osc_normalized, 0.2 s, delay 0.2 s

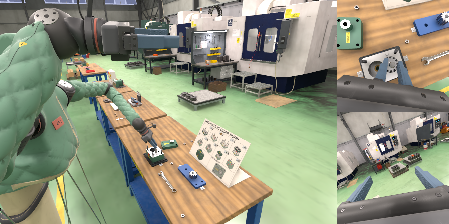R 600 -457 873, 100 3 -7, 2 -99 -11, 110. L 592 322 123, 49 -10 -87, -20 -98 0, 24. Base. Camera 539 -869 881, 12 91 -38, 99 -16 -5

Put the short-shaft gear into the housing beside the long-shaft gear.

[0.000, 0.000, 0.000, 0.000, 0.000, 0.000, -1.00, 0.095, -0.112, 0.062, 0.001, 0.000, -0.045, 0.57, 0.000, 0.000, 0.000]
